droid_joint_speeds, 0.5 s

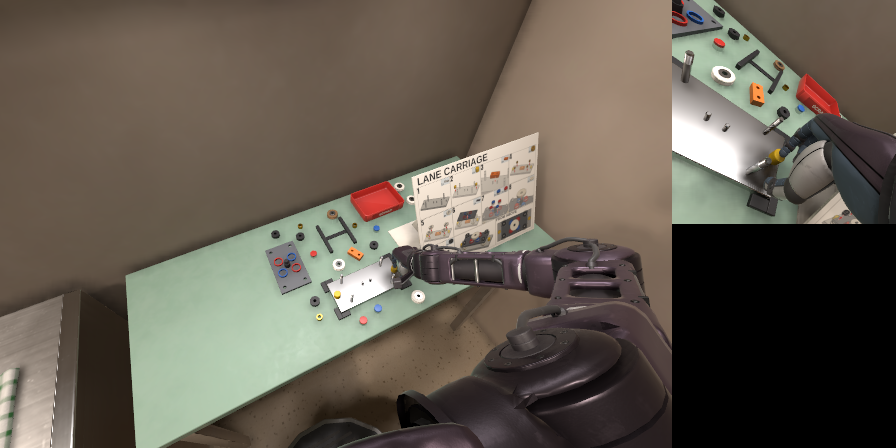R joints 21 63 -68 86 7 -28 81, 411 -366 41, 0 0 -100, 99 -17 0, 17, tips 13 19 104, 13 60 105, 6 37 62, -9 34 55, -18 33 49. Torso joints 862. Base. Camera 118 -37 757, 56 -27 -78, -44 -90 0

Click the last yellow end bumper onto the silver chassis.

[-0.01, -0.05, 0.01, -0.08, -0.02, 0.04, 0.00, 0.78, 0.000, 0.000, 0.000, 0.000, 0.000, 0.000, 0.000, 0.000, 0.000, 0.000, 0.000, 0.000, 0.000, 0.000, 0.000, -0.001, 0.000, 0.000, 0.000]
